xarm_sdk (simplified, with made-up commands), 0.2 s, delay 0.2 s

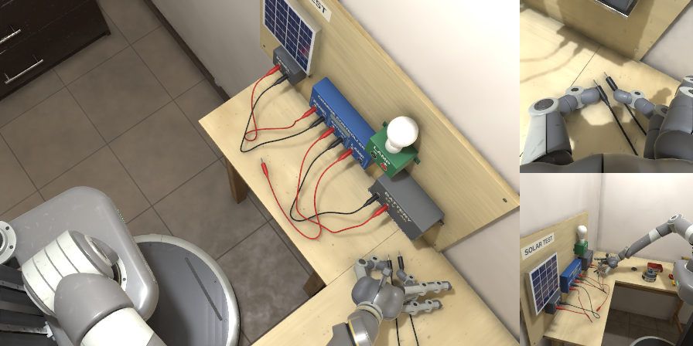R 643 -274 21, 73 30 -62, 48 -86 15, 22, tips 0 -24 158, 30 124 158, 0 22 160, -30 125 157. Base. Camera 272 -275 1388, 15 26 -95, 85 -52 0
arm.set_servo_cartesian([643.0, -274.1, 21.0, 166.2, -50.2, 39.9])
arm.set_gripper_position(122)
arm.move_thumb(0.0, -23.6, 157.8)
arm.move_index(30.3, 123.6, 158.1)
arm.move_middle(0.0, 21.5, 160.2)
arm.move_ring(-30.3, 124.9, 156.8)
base.move(0.0, 0.0, 0.0)

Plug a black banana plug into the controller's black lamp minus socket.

arm.set_servo_cartesian([646.7, -274.4, 11.7, 166.1, -50.2, 39.9])
arm.set_gripper_position(124)
arm.move_thumb(0.0, -23.9, 157.9)
arm.move_index(30.3, 125.2, 157.2)
arm.move_middle(0.0, 21.6, 160.1)
arm.move_ring(-30.3, 124.9, 156.7)
base.move(0.1, 0.0, 0.0)
